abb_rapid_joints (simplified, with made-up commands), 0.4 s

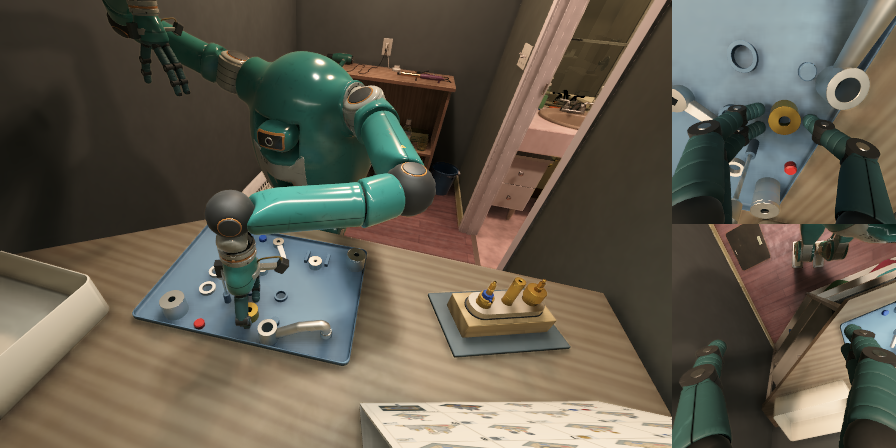R joints 114 88 -46 126 133 -111 -14, 291 -241 310, 0 0 -100, 0 100 0, 126, tips 0 -75 146, 12 74 147, -12 74 147. L joints 82 65 -61 92 -94 89 85, 530 267 29, 1 0 -100, 77 64 1, 41, tips 0 30 145, 12 -29 146, -12 -29 146. Torso joints 447. Base. Camera 753 580 545, -67 -39 -63, -55 83 7
T_ROB_R: MoveAbsJ [113.7,88.5,-46.3,125.9,132.6,-110.8,-13.9], v10, fine, tool0;
T_ROB_R: g_MoveTo 126.1;
T_ROB_R: Set_thumb [0.0,-74.9,145.6];
T_ROB_R: Set_index [11.5,73.6,146.7];
T_ROB_R: Set_middle [-11.5,73.6,146.7];
T_ROB_L: MoveAbsJ [81.9,65.0,-60.8,92.3,-94.4,89.3,84.6], v10, fine, tool0;
T_ROB_L: g_MoveTo 41.4;
T_ROB_L: Set_thumb [0.0,29.9,145.4];
T_ROB_L: Set_index [11.5,-28.7,146.3];
T_ROB_L: Set_middle [-11.5,-28.5,146.2];
Set_torso [446.8];
Set_base [0.0,0.0,0.0];

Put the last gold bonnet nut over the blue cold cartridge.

T_ROB_L: MoveAbsJ [81.7,64.9,-60.9,92.3,-94.6,89.0,84.5], v10, fine, tool0;
T_ROB_L: g_MoveTo 33.1;
T_ROB_L: Set_thumb [0.0,24.9,145.4];
T_ROB_L: Set_index [11.5,-24.7,146.3];
T_ROB_L: Set_middle [-11.5,-24.5,146.2];
